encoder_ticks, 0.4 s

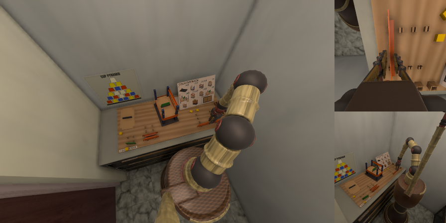R joints 45 32 40 87 1 21 -135, 412 -373 78, 0 0 -100, 100 0 0, 20. Torso joints 397. Base. Camera 44 167 1054, 51 -14 -85, -26 -96 0
2555,2407,2505,3041,2056,2283,513,20,397,0,0,2048

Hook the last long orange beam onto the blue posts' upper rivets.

2551,2433,2510,3024,2037,2270,531,0,396,0,0,2048
